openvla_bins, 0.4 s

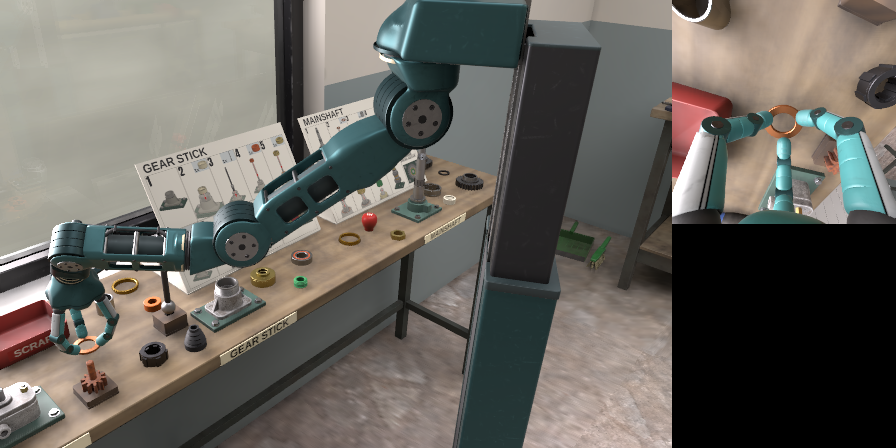R -464 214 1089, -2 89 46, 59 38 -71, 33, tips 0 -24 150, 22 13 151, -22 13 151. Base. Camera 739, 2 -89 -46

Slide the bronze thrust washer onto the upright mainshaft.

128 125 126 128 128 128 32 128 128 128 128 128 128 128 128 128 128 128 128
